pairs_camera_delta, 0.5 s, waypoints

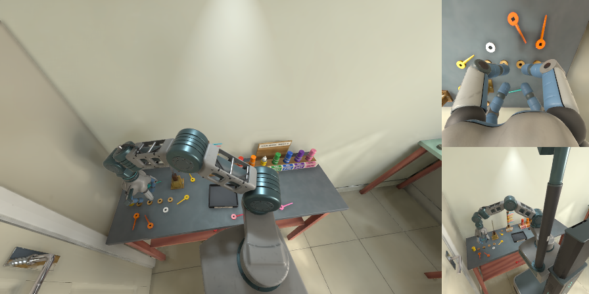R -351 224 730, 1 68 73, -80 -44 41, 40, tips 0 -29 157, 29 0 157, 0 30 157, -29 0 157. Base. Camera 788, 0 -68 -73

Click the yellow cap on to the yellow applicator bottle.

position x=-101 y=+12 z=+11 rotation rx=+0.1 ry=-0.2 rz=+0.6 grip=+1 thumb thumb_x=+0 thumb_y=+0 thumb_z=+0 index index_x=+0 index_y=+0 index_z=+0 middle middle_x=+0 middle_y=+0 middle_z=+0 ring ring_x=+0 ring_y=+0 ring_z=+0 | base forward=+0 left=+0 turn_left=+0.0
